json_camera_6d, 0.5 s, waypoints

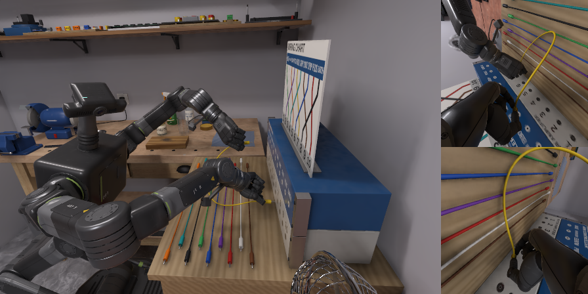R 147 179 755, 82 58 4, 2 -11 99, 1, tips 18 35 106, 18 57 108, 6 45 62, -10 43 56, -22 42 51. L 88 -12 846, 81 37 45, -10 -66 74, 1, tips 17 -35 106, 18 -57 109, 6 -45 62, -10 -43 55, -22 -42 50. Base. Camera 513, -4 -91 -41
{"right": {"position": [0.147, 0.179, 0.755], "rotation": [-0.578, 0.810, 0.100, 0.023, -0.106, 0.994], "gripper": 0.001, "thumb": [0.018, 0.035, 0.106], "index": [0.018, 0.057, 0.108], "middle": [0.006, 0.045, 0.062], "ring": [-0.010, 0.043, 0.056], "little": [-0.022, 0.042, 0.051]}, "left": {"position": [0.088, -0.012, 0.846], "rotation": [-0.574, 0.650, 0.498, -0.104, -0.661, 0.743], "gripper": 0.001, "thumb": [0.017, -0.035, 0.106], "index": [0.018, -0.057, 0.109], "middle": [0.006, -0.045, 0.062], "ring": [-0.010, -0.043, 0.055], "little": [-0.022, -0.042, 0.050]}, "base": [0.000, 0.000, 0.000]}

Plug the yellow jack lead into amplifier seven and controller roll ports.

{"right": {"position": [0.159, 0.179, 0.753], "rotation": [-0.581, 0.807, 0.105, 0.034, -0.105, 0.994], "gripper": 0.000, "thumb": [0.019, 0.043, 0.102], "index": [0.019, 0.050, 0.105], "middle": [0.006, 0.044, 0.063], "ring": [-0.011, 0.043, 0.056], "little": [-0.022, 0.042, 0.051]}, "left": {"position": [0.088, -0.013, 0.846], "rotation": [-0.574, 0.650, 0.498, -0.104, -0.661, 0.743], "gripper": 0.000, "thumb": [0.018, -0.043, 0.102], "index": [0.019, -0.050, 0.106], "middle": [0.006, -0.044, 0.063], "ring": [-0.010, -0.041, 0.057], "little": [-0.022, -0.042, 0.050]}, "base": [0.000, 0.000, 0.000]}
